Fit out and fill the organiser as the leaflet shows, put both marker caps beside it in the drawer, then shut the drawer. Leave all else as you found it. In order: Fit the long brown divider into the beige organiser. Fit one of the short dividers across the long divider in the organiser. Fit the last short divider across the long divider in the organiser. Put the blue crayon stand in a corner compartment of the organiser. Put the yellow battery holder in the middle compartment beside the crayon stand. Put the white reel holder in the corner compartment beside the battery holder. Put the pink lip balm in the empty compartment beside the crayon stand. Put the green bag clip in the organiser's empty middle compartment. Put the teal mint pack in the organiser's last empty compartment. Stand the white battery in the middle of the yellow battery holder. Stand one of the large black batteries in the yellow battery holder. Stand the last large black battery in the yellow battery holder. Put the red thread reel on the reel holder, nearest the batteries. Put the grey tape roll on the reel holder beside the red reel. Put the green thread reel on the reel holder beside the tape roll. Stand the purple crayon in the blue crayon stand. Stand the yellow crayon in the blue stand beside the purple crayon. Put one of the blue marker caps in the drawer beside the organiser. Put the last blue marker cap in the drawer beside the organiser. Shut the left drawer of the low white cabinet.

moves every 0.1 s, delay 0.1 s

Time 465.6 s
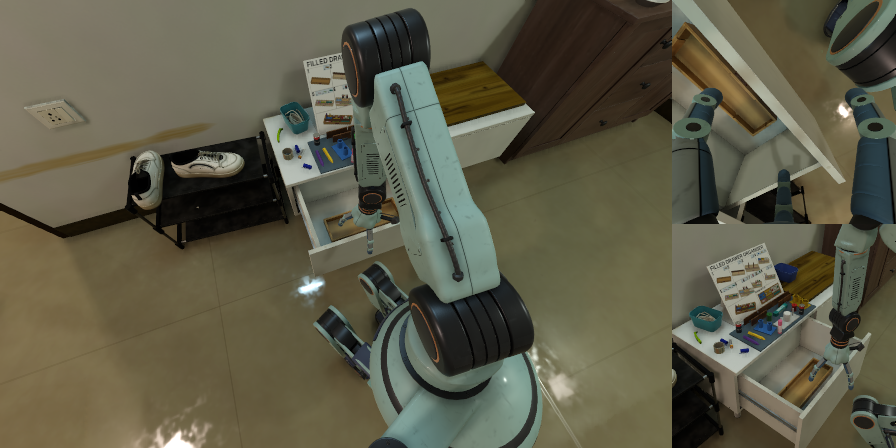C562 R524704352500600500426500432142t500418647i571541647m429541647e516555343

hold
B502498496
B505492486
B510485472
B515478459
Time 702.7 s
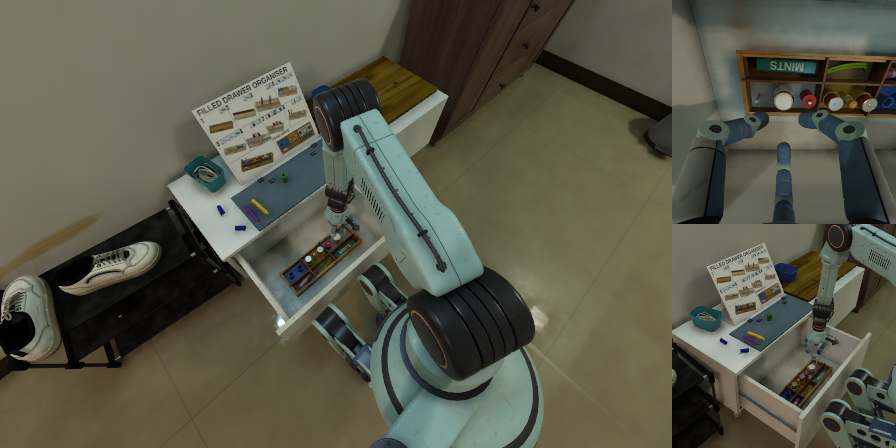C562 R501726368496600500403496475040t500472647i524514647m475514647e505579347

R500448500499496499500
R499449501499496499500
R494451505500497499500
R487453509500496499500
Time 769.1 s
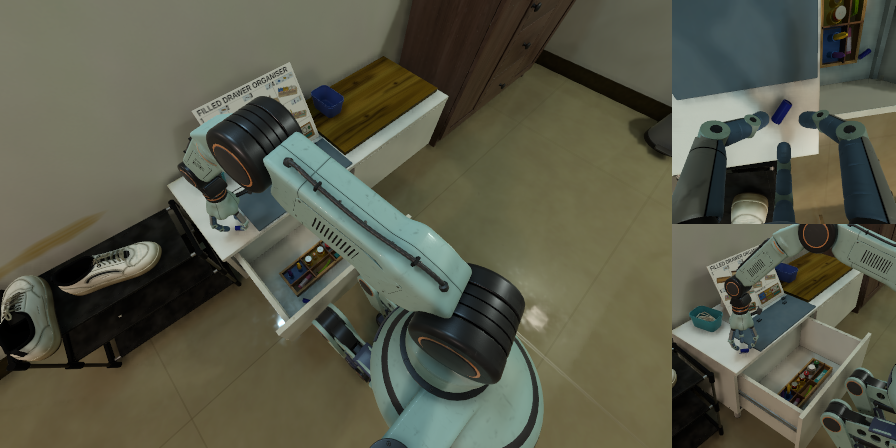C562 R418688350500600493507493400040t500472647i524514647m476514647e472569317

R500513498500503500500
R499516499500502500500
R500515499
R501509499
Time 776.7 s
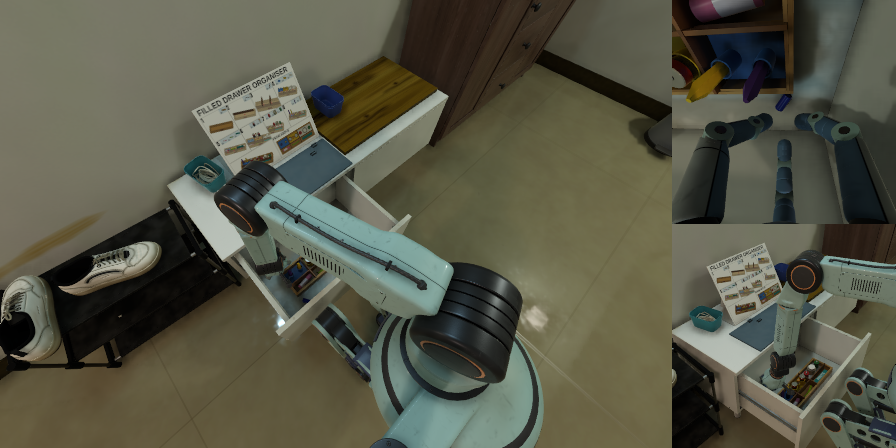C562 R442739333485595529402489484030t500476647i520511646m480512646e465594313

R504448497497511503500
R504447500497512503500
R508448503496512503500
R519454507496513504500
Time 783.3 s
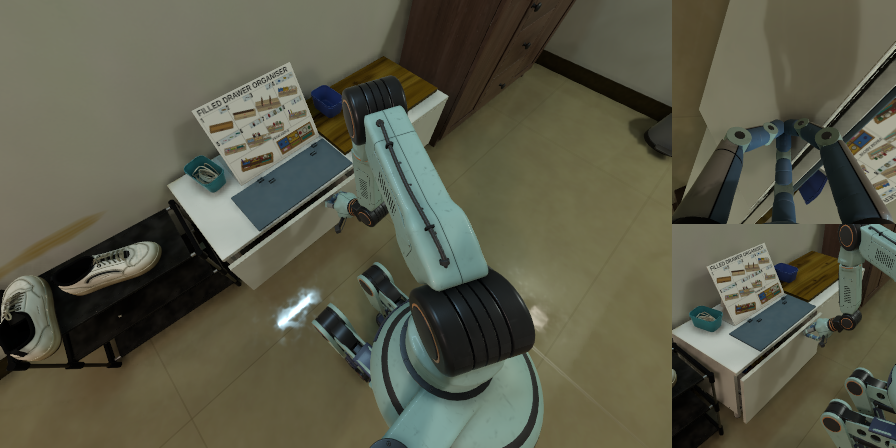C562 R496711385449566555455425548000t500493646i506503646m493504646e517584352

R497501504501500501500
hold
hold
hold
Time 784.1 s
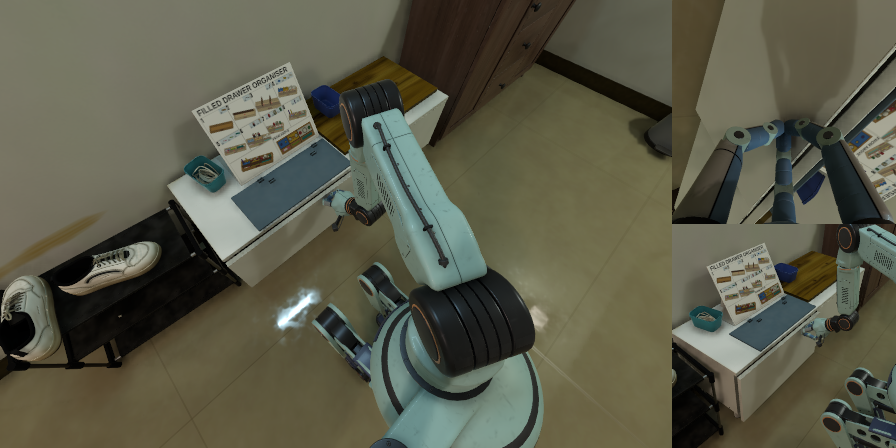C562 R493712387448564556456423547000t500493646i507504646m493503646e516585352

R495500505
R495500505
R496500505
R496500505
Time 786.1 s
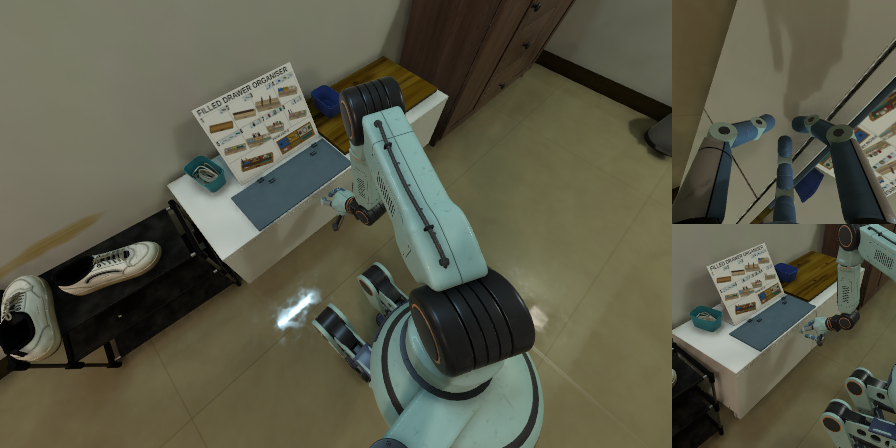C562 R495709385448564557456423547030t500475647i519513647m482512647e517583352

R526469471
R525467473
R523468475m499500500
R517475482
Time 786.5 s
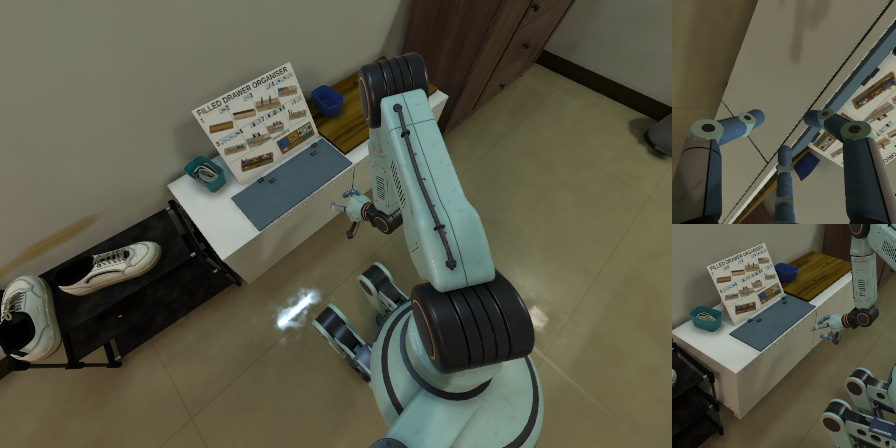C562 R507697373449564557456424547051t500466646i528518647m472517646e525572352

R510485489i500499499
R504494495t500501500m500499500
Ri500499500
R500500500
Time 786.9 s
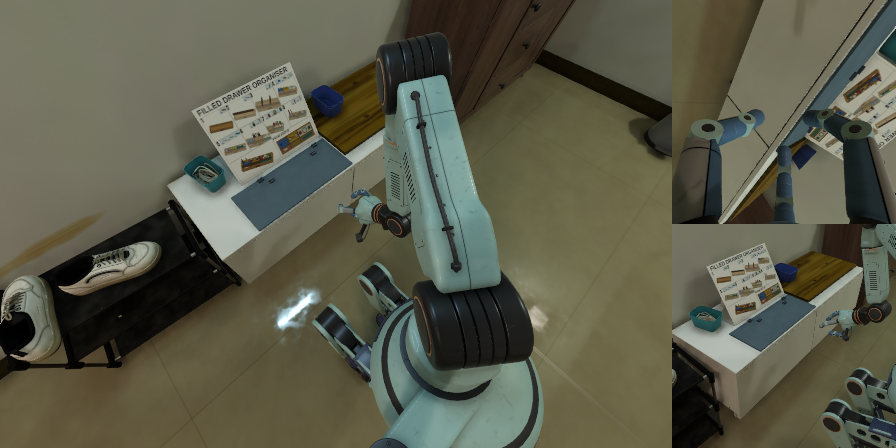C562 R512689367448564557456423547051t500466646i528517646m471517646e530565351

hold
hold
hold
hold
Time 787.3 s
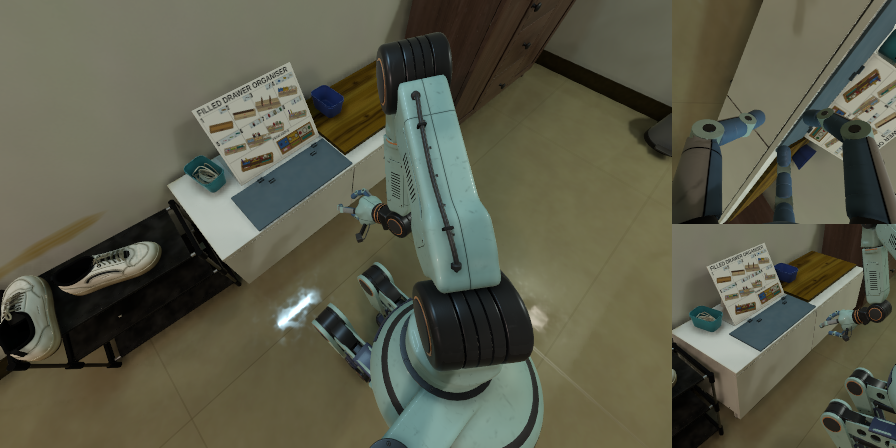C562 R512689367448564557456423547050t500467646i528517647m471517646e530565351

hold
hold
hold
hold
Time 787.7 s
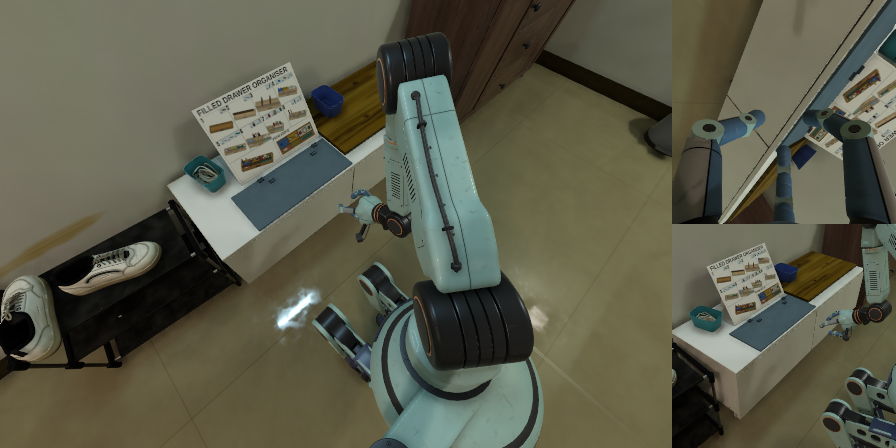C562 R512689367448564557456423547050t500467646i528517647m471517646e530565351

done
